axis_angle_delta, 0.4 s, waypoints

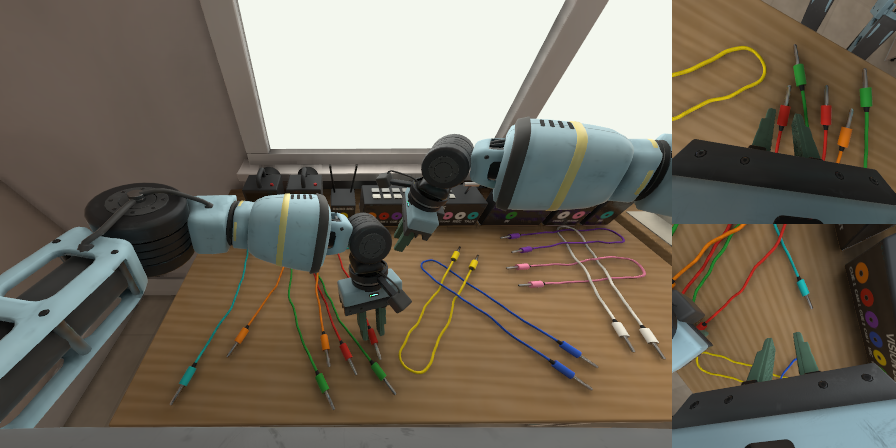R 525 -146 107, 3 17 -98, 99 -17 0, 27. L 357 -73 26, -41 -11 -91, -25 97 0, 24. Base. Head 0 46. Camera 190 0 504, 70 0 -72, 0 -100 0

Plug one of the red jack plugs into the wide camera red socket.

right position: 0.0 0.0 0.0
left position: -0.1 0.0 -1.1; rotation: -0.30 -0.91 -0.28 0.1
base: 0.0 0.0 0.0
